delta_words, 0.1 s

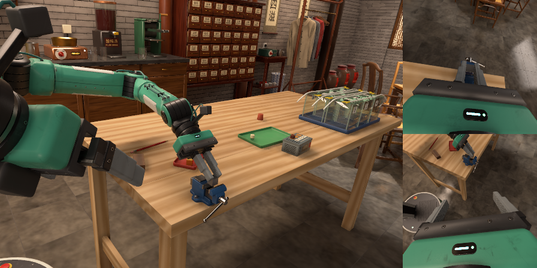R -120 170 292, 30 67 67, 95 -15 -28, 110. L 53 366 650, 52 58 -63, -77 0 -64, 19. Camera 448, 2 37 93, 100 -6 0

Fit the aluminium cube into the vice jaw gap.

R right 0 L up 1 near 2 tipaway 3 cw 1 tipleft 3 close 19
